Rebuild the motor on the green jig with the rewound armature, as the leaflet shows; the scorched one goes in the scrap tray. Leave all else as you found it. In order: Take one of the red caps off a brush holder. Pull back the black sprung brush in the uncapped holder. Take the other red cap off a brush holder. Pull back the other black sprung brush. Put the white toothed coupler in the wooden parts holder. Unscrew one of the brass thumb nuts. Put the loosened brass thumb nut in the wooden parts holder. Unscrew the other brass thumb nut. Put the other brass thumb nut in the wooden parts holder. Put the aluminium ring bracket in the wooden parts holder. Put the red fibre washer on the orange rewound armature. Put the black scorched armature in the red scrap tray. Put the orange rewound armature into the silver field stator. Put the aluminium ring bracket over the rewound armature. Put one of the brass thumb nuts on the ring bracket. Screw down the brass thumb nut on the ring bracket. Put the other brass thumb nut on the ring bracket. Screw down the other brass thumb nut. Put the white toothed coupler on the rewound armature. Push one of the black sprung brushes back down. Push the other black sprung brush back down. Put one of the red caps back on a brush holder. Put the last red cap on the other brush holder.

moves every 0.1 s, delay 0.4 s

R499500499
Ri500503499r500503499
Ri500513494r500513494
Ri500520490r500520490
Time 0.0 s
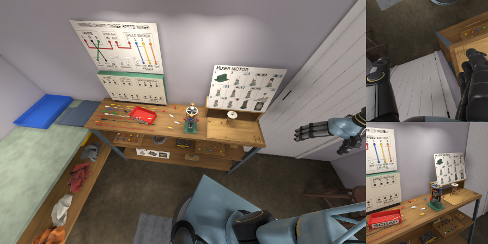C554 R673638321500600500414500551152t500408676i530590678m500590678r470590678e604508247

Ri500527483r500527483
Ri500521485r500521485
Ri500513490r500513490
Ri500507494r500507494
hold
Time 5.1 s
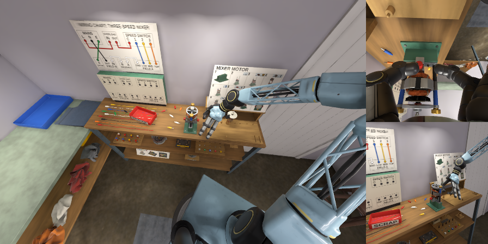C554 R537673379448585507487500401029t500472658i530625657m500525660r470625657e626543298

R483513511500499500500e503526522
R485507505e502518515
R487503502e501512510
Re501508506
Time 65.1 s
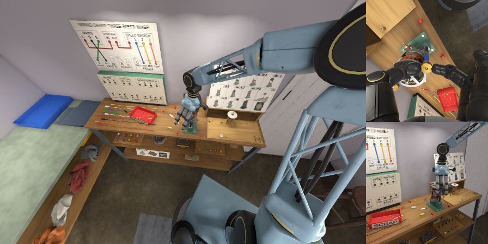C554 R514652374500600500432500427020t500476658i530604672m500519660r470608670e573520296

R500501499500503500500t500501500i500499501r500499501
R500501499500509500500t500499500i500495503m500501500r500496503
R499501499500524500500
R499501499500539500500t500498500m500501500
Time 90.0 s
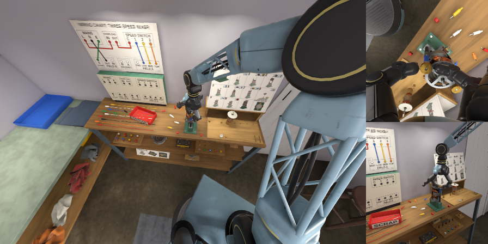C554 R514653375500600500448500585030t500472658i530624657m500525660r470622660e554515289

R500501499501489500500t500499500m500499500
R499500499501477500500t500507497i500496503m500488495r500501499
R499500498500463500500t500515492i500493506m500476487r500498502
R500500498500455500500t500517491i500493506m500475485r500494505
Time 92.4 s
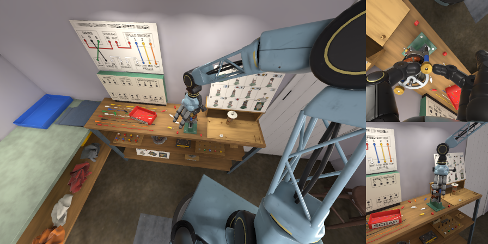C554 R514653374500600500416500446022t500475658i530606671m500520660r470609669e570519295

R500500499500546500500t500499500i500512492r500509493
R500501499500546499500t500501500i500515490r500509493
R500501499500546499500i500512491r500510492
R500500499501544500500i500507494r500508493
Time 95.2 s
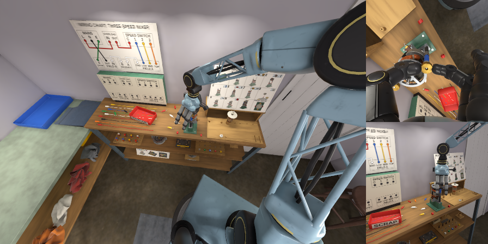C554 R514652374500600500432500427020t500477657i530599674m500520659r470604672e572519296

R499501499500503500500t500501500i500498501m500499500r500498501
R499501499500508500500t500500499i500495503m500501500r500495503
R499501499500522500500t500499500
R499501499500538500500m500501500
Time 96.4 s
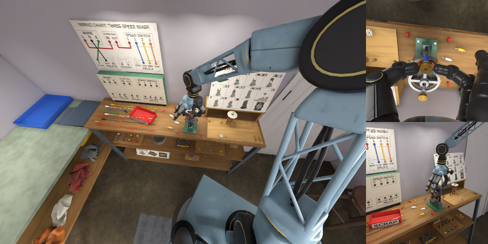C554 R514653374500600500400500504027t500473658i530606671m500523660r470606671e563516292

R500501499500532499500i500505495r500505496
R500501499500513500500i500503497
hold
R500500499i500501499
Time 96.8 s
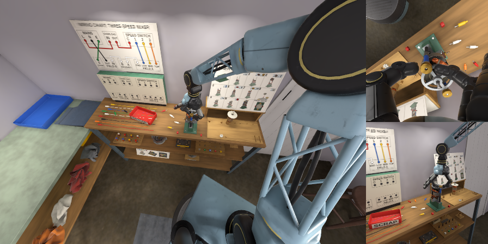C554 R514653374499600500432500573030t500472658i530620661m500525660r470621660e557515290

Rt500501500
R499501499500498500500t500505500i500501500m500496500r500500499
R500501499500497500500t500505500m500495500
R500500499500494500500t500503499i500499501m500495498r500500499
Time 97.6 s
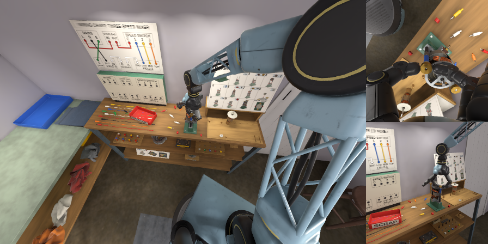C554 R514653375500600500445500583023t500475658i530626656m500522660r470621661e555515289

R499499498500454500500t500512495i500492506m500483492r500494504
R499500499500454500500t500509496i500492505m500487494r500495504
R499500499500453500500t500507497i500492505m500491496r500496503
R499501498500453500500t500505498i500492505m500494498r500495503
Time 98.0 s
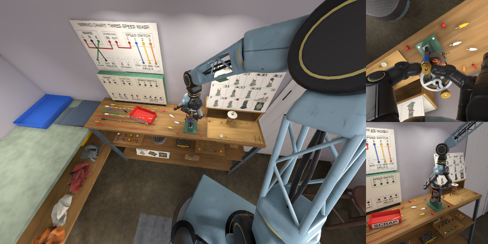C554 R514653374500600500418500557017t500478656i530616664m500518657r470615665e557515290

R500501499500454500500t500503499i500492504m500496499r500497502
R500501498500453500500t500502500m500498500
R499501498500454500500t500501500i500498501m500499500
R499501499500468500500i500502499r500503498
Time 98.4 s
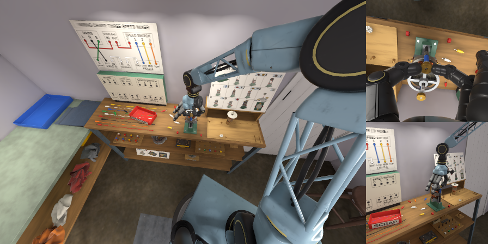C554 R514652374500600500400500490018t500478657i530606671m500518658r470609670e563517292

R499501499i500506497m500499500r500506496
R499501498500498500500t500501500i500508495r500508494
Ri500510494m500499500r500508494
Rt500501500m500499500
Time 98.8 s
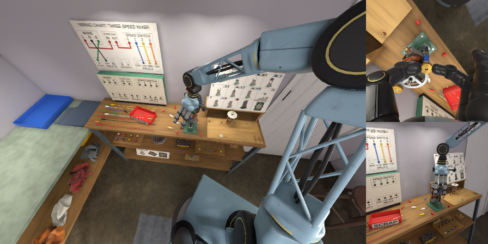C554 R514652374500600500428500430020t500477658i530600674m500520659r470607671e570519295

R499501499500503500500t500501500i500499500m500499500r500502499
R499501499500507500500t500500499i500494504m500501500r500498501
R499501499500521500500t500499500
R499501499500537500500m500501500
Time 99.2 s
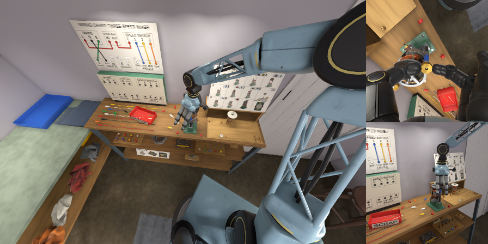C554 R514652374500600500432500427020t500476658i530610668m500520659r470613667e572519296

R499500499500546500500t500499500i500498501m500501500r500499501
R500500499500548500500t500498500m500503500r500498502
R500500499500548499500t500496500m500504500r500499501
R500500499500547499500r500501500
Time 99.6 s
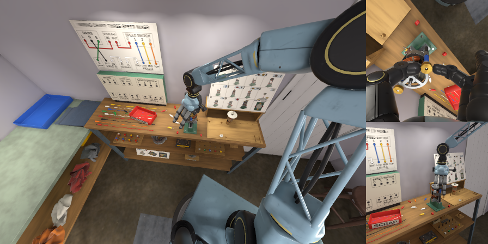C554 R514653374500600500417500444022t500475658i530606671m500521660r470612667e570519295

R500501499500546500500t500498500i500510494r500507495
R501501499500546500500i500515490r500510492
R500500500500546500500t500501500i500514490r500510492
R499500500500545499500i500509492r500507494
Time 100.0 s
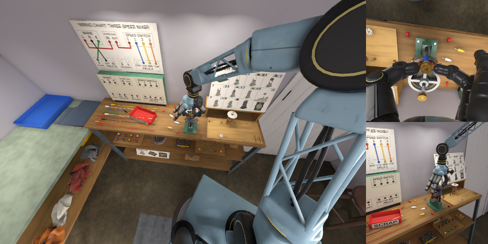C554 R514652374500600500401500511028t500473658i530604672m500524660r470611668e563517292

R500500499500533499500i500506494r500505496
R500500498500515500500i500505496
hold
R500501499r500501499
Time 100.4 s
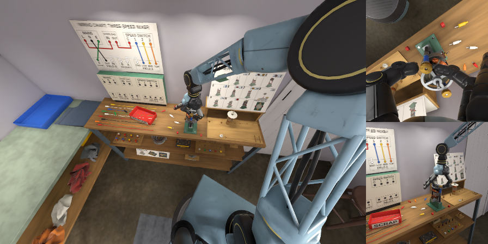C554 R514653375499600500431500572030t500472658i530619662m500525660r470621660e557515290

hold
hold
R500500499500498500500t500502500m500498500
R500500499500496500500m500499500
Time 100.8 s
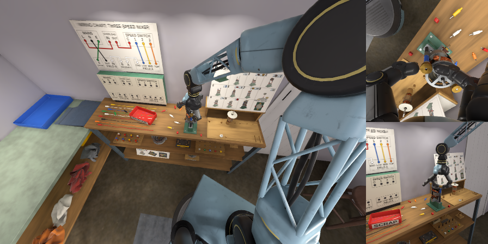C554 R514652374500600500448500585029t500472658i530625657m500525660r470623659e554515289

R500501499500493500500t500506497i500498501m500490496r500500499
R500501499501488500500t500501500i500500499m500499500r500502498
R499500498501475500500t500501500i500501499m500499500r500502498
R499500498500462500500t500509496i500497503m500487494r500501499
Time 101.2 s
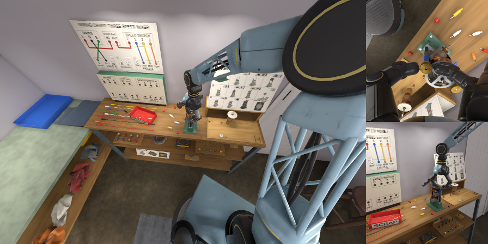C554 R514652375500600500446500584028t500473658i530625657m500524660r470623658e554515289

R499501499500455500500t500517491i500494505m500475485r500497502
R499501499500454500500t500517490i500493506m500474484r500493505
R499500499500454500500t500515492i500492506m500478488r500493505
R499500499500454500500t500512495i500492506m500483492r500496503
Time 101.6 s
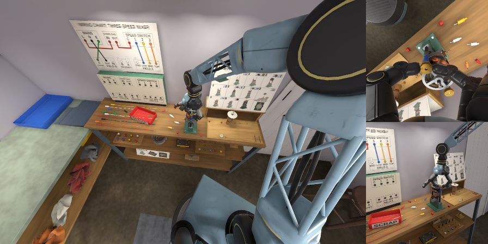C554 R514652374500600500425500566022t500475658i530624657m500521659r470621660e556515289

R499500499500454500500t500509497i500492506m500487495r500499501
R500500499500453500500t500506498i500492505m500491497
R499501499500452501500t500504498i500492505m500494498
R499501499500457501500t500503499i500492505m500495499r500499500
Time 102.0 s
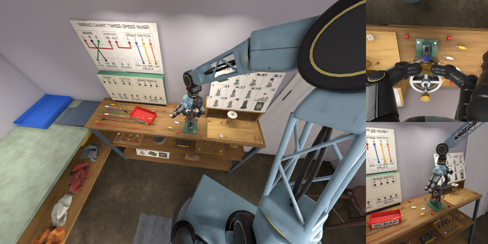C554 R514653374500600500401500512016t500478656i530617663m500517657r470610669e562516292

R499501499500474500500t500502499i500492505m500497499
R499501499i500495502m500498500r500501499
Rt500501500i500501499r500499500
Ri500506496m500499500r500500499
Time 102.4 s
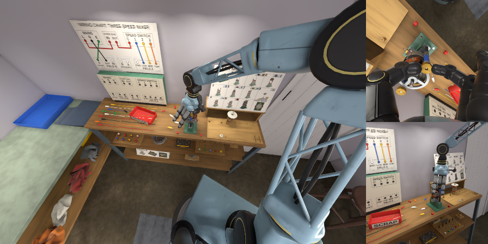C554 R514652374500600500422500438018t500477657i530606671m500518659r470608670e569518295

Rt500501500i500505497r500501499
R499501499500503500500t500501500i500499501r500502499
R499501499500510500500t500500499i500495503m500500499r500501500
R499501499500526500500t500499500m500501500
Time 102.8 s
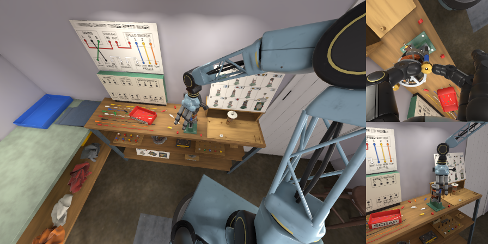C554 R514652374500600500432500427019t500477658i530601673m500519659r470606671e572519296

R499501499500541500500
R499501499500547499500t500498500m500501500
R500501499500547499500t500496500m500504500
R500500499500547500500m500504500
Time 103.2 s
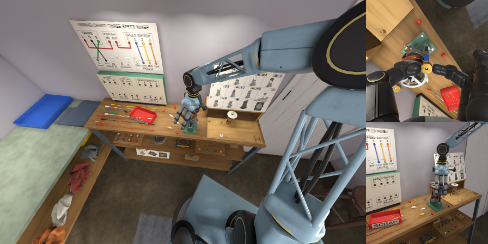C554 R514652374500600500424500435021t500476657i530601673m500520659r470608670e571519296

R500499499500547500500i500503499r500502499
R500500499500546500500t500499500i500514492r500509494
R500501500500546499500i500516490r500512491
R500500499500546499500i500517488
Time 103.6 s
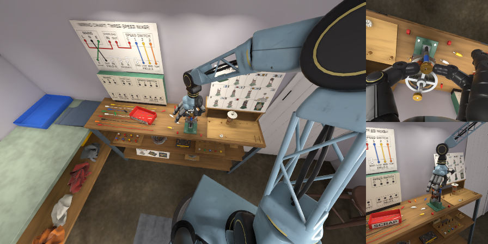C554 R514653374500600500400500498027t500473658i530600674m500523659r470608670e564517293

R500500499500544500500t500501500r500508493
R500500499501528500500i500508493r500506495
R500501499500510500500
Ri500503497
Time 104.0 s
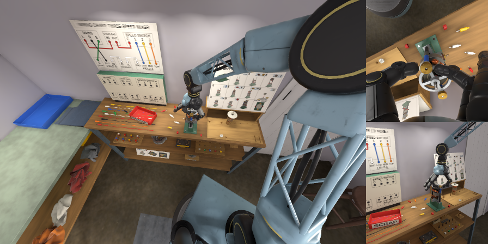C554 R514653374500600500417500556030t500472657i530611668m500525660r470615665e558515290

Ri500505496
Rt500501501i500504496m500499501
R499500499500498500500t500505501m500496501
R500500499500496500500t500505498i500499501m500492497r500499501
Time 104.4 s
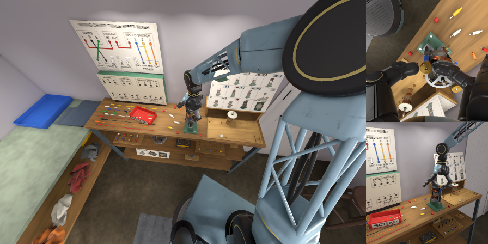C554 R514653375500600500448500585029t500472657i530621660m500525660r470625657e554515289

R500501499501493500500t500501500i500501499m500499500r500500499
R500501499501490500500t500502499i500500501m500496499
R499500499500477500500t500508496i500496504m500487494r500498502
R499500499500462500500t500514493i500493506m500478488r500496503
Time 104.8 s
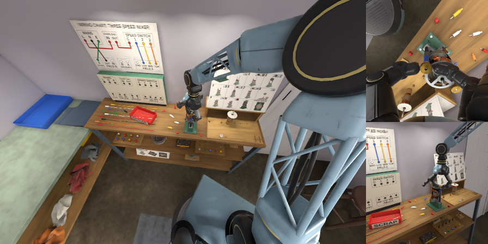C554 R514652375499600499446500584025t500475658i530624657m500523660r470624657e554515289

R499500499500455500500i500491507m500481489r500493505
R499500498500454500500t500511496i500492506m500485493r500492506
R499500498500454500500t500507497i500492506m500490496r500492506
R499500498500454500500t500505498i500492505m500493498r500492505
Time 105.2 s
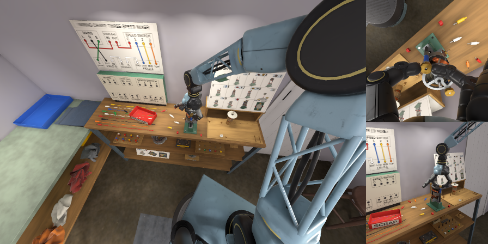C554 R514653375500600500431500573019t500476657i530624658m500518659r470620661e556515290

R499501498500454500500t500504498i500492505m500495498r500492505
R500501498500453500500t500503499i500492505m500496499r500494504
R500501498500453501500t500502499i500492504m500497499r500495503
R499501498500456501500t500501499i500497502m500498499r500499500
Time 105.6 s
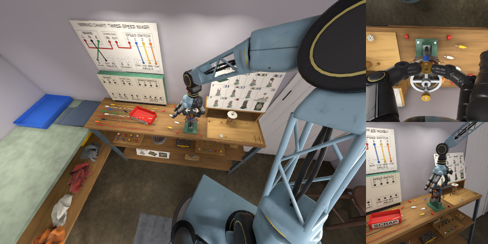C554 R514653374500600500400500505018t500477657i530612667m500518659r470611668e562516292

R499501499500472500500i500502498r500504497
Rt500501500i500507496m500499500r500506496
R499501499500499500500i500509494r500508495
Ri500509494r500507495
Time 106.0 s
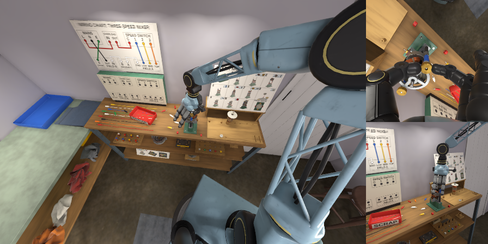C554 R514652374500600500420500439019t500477658i530602673m500519660r470603673e569518295

Ri500508495r500507495
Rt500501500i500504498m500499500r500504497
R500501499500503500500t500501500i500498501r500499501
R500501499500509500500t500499500i500494504m500501500r500496503
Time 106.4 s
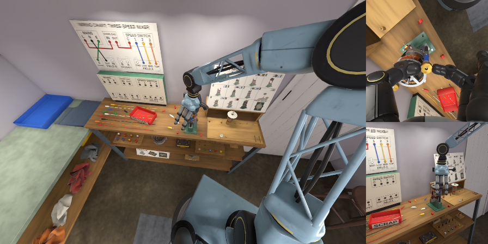C554 R514652374500600500432500427020t500476658i530609668m500519660r470610668e572519296

R500501499500524500500
R500501499500539499500t500498500i500498501m500501500
R499500499501546499500m500501500
R499500500501548499500t500496500m500503500
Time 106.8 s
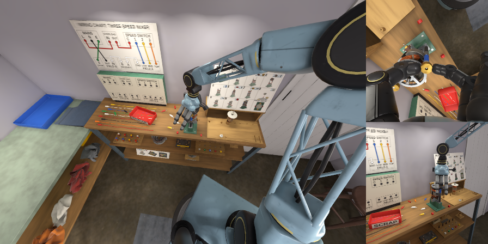C554 R514652374500600499429499429020t500476658i530613666m500520660r470613666e572519296

R500500499500548500500t500495500m500504500
R500500499500547500500t500497500i500504498r500503498
R500500499500546500500t500499500i500509494r500508494
R499500499500546500500t500501500i500511492r500511492
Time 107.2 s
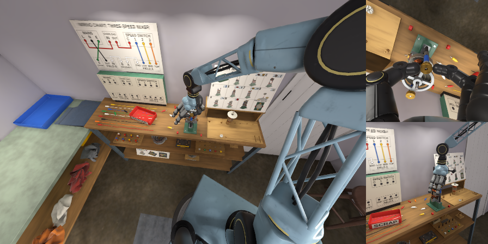C554 R514653374500600500402500479024t500474658i530609668m500521660r470611668e566517294

R500500500500545500500i500509493r500510493
R500500499500544499500i500506495r500506495
R500500499500530499500i500504497
R499501499500512500500r500502498
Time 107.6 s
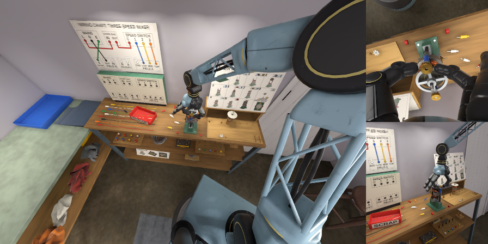C554 R514653374500600500412500547031t500471658i530616664m500525660r470615664e560516291

R500501499i500501499r500503497
Ri500501499r500504496
Rt500501500m500499500r500503497
R500500499500498500500t500505500i500502498m500495500
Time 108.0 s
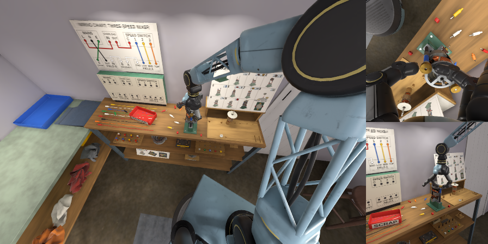C554 R514652375500600500446500584030t500472658i530623658m500525660r470622660e554515289

R500501499500496500500
R500501498500494500500t500504500
R500501498501491500500t500502499i500501499m500494497r500503498
R500500499501478500500t500508495i500498501m500485491r500499500
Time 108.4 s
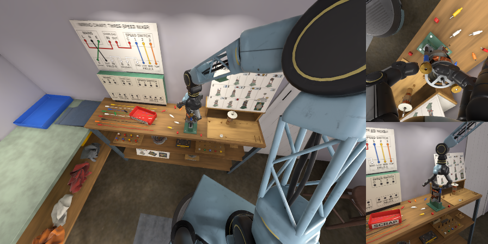C554 R514653375500600500447500585029t500472658i530623659m500525660r470621660e554515289

R499500499500463500500t500513492i500495504m500477486r500495504
R499500499500455500500t500511494i500493506m500481490r500492506
R499499498500454500500t500511495i500494504m500483492r500492506
R499499498500454500500t500509496i500495503m500486494r500492506
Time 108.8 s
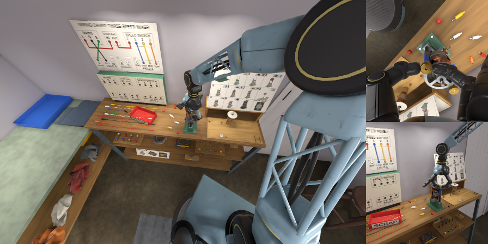C554 R514653374500600500437500578020t500476658i530621660m500520660r470622659e555515289

R499499499500454500500t500507497i500495503m500489495r500492505
R500500498500454500500t500505498i500492505m500493497r500492505
R500500498500454500500t500503499i500492505m500495498r500492505
R499500498500453501500t500502499m500497499r500492505
